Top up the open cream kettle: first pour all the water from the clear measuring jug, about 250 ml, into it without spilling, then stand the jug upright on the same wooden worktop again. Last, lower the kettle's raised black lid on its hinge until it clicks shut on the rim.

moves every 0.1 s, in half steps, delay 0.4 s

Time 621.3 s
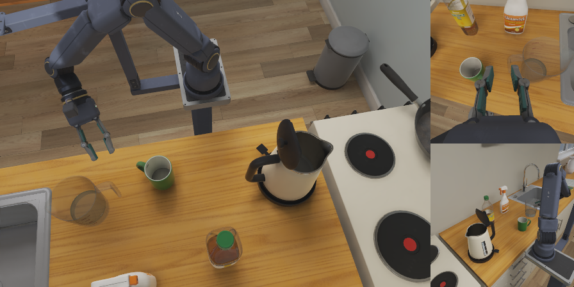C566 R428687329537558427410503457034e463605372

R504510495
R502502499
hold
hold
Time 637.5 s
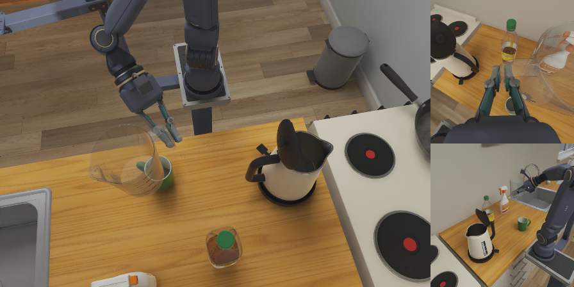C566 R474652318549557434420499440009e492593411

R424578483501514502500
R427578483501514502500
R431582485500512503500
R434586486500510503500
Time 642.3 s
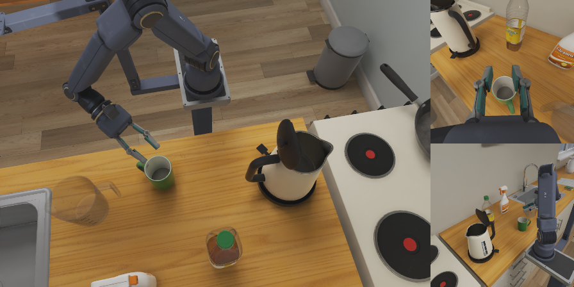C566 R466679328575542449443502418037e474601370

R596456491499470498500
R598458489498468501500
R598460489500468503500
R594460490500466503500
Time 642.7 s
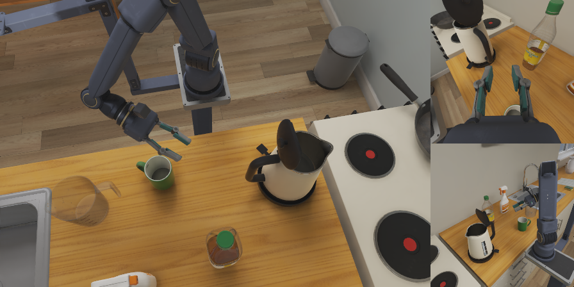C566 R487669325584541465461502408037e484596379

R587462492499466506500
R580466492499466508500
R570470492499466508500
R556478492499468508500
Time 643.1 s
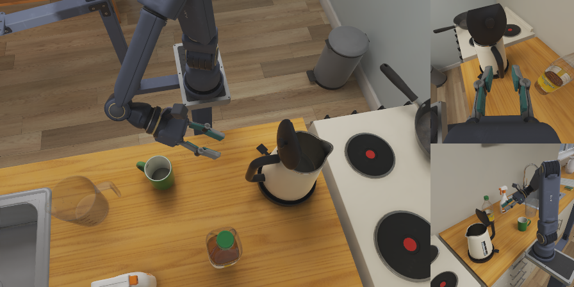C566 R511659323589543490488501401037e490594384

R545482495499474508500
R532488497499482506500
R519492499498488504500
R509496499500494503500
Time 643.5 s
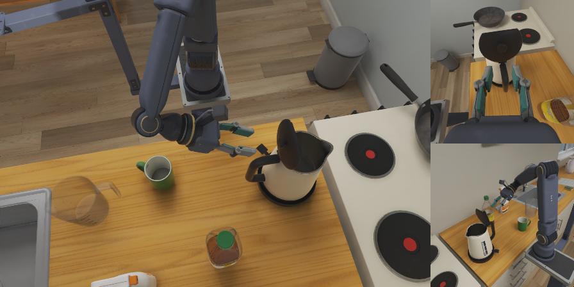C566 R525653322586550511513500401037e493595382

hold
hold
hold
R511502502500500500512
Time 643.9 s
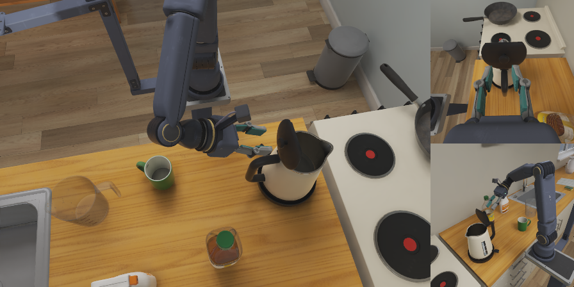C566 R529652321583553518521500402037e494595380

R522504504
R535504505
R543506506
R543506506
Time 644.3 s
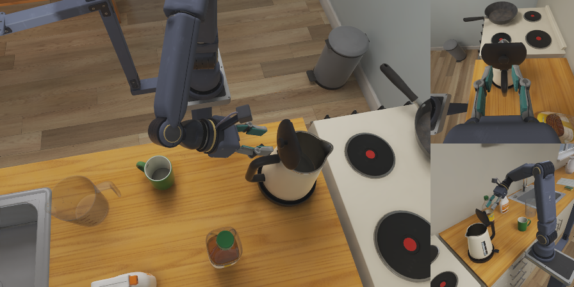C566 R530652321583553518521500402037e494595380

R541506506498500501500
R541506506498500504500
R542506507499500506500
R546512509499500506500
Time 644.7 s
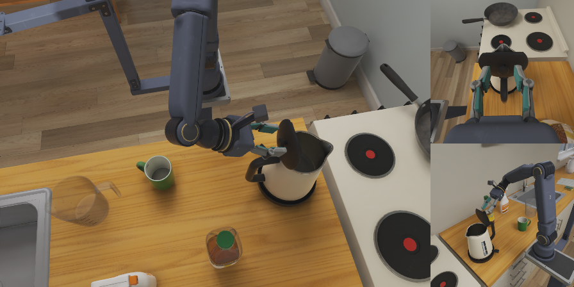C566 R539653323583553518521500402049e495595382

R549518510499500508500
R550526511497500510500
R546532509497500510500
R539538507498502511500
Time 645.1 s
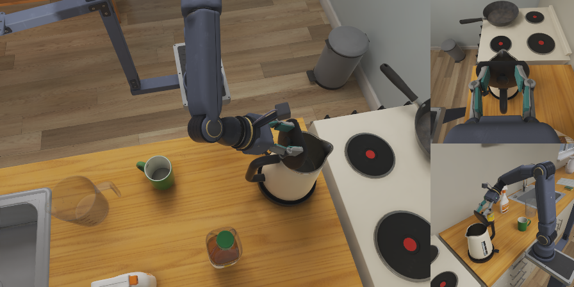C566 R548655324581556518521500402049e497594383

R531538505498502511500
R522534507497500510500
R514528502497500507500
R508522501
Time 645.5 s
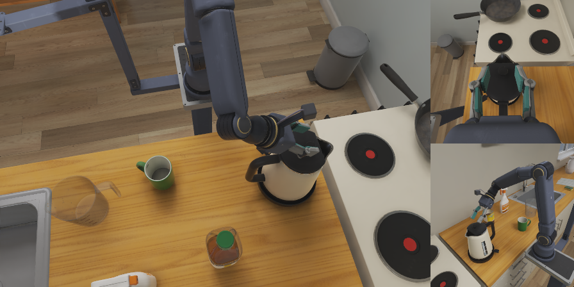C566 R558662326576563516521500402049e499595383

R506518501500500503500
R503516500
R501516502500500503500
R501514502
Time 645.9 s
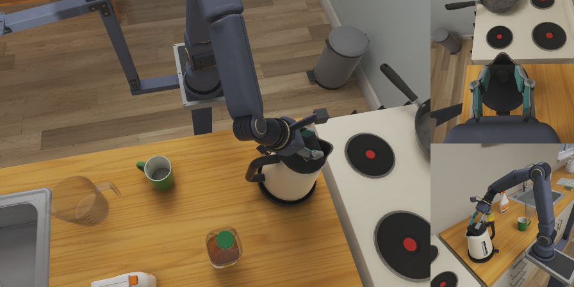C566 R562668327573567516521500402049e501595381

R501516502
R501516502501500502497
R501514502501500502508
hold
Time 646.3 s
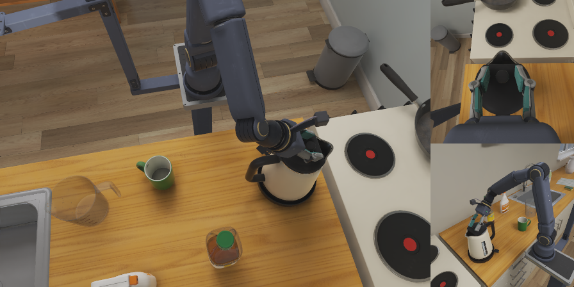C566 R562671327572568515521500402049e501595380

hold
hold
hold
hold
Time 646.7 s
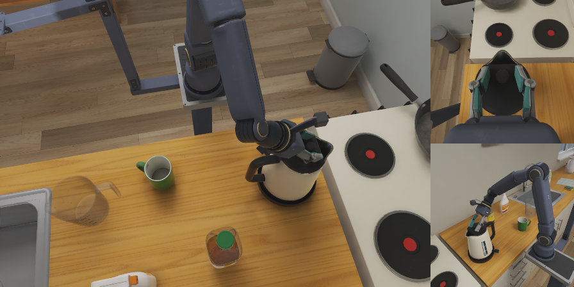C566 R563671327572567515521500402050e501595380

R501492502500500503531
R498470501
R485438496
R465420493
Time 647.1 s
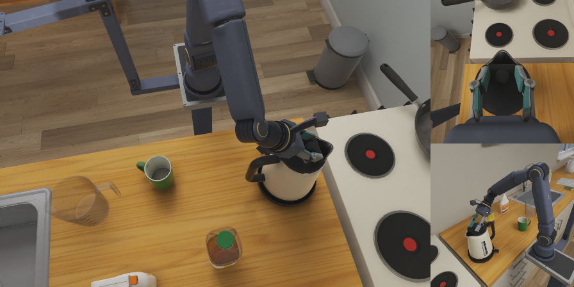C566 R562671327572567515521500402049e501595380

R450424489
R444440486
R453458489
R468472493
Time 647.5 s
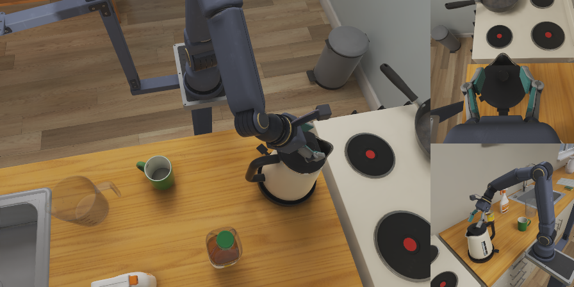C566 R559660327571568515521499402076e499594385

R485486496
hold
hold
hold
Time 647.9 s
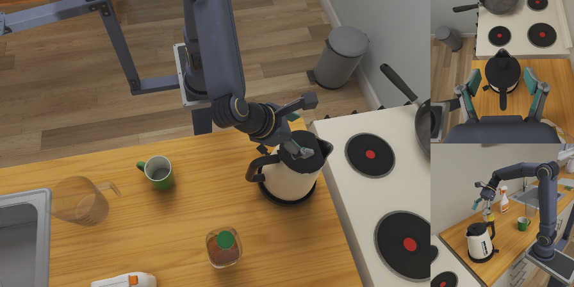C566 R548649324571568515521500402080e497593388

hold
hold
hold
hold
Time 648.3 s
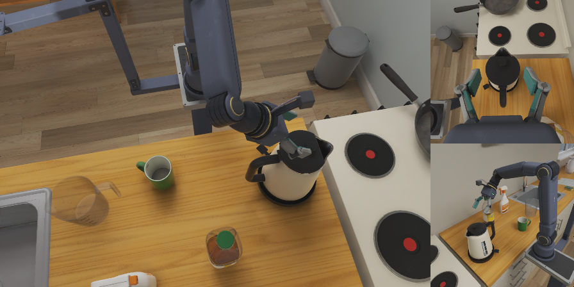C566 R548649324571568515521500402080e497594388

hold
hold
hold
hold
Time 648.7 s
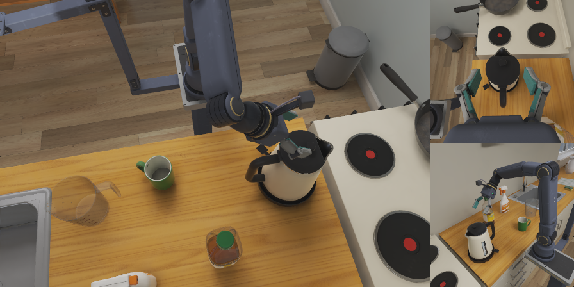C566 R548649324571568515521500402080e497594388

hold
hold
hold
hold
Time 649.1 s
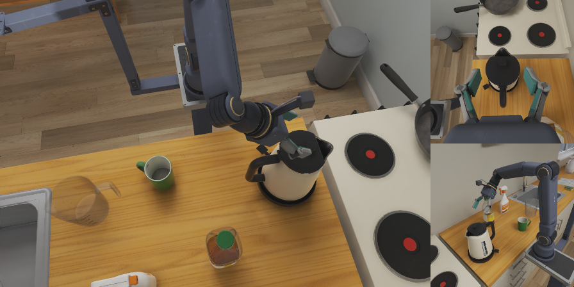C566 R548649324571568515521500402080e497594388

hold
hold
hold
hold
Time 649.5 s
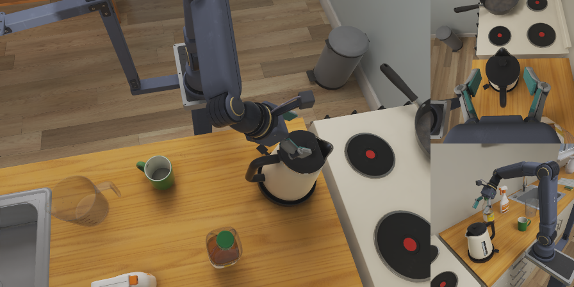C566 R548649324571568515521500402080e497594388

done
